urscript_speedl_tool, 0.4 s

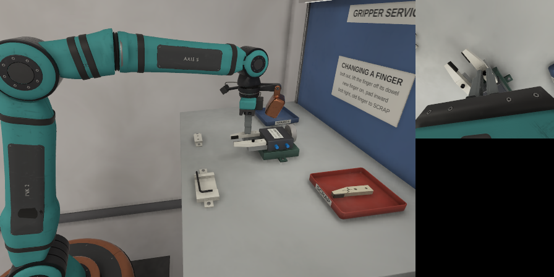R 118 355 710, 0 100 0, 25 0 97, 8. Base. Camera 1291, -3 47 88, 100 6 0

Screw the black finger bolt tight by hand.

speedl(in_tool([0.000, -0.001, 0.000, 0.00, 0.00, 1.96]), a=5)
rq_move(254)
set_base([0.000, 0.000, 0.000])
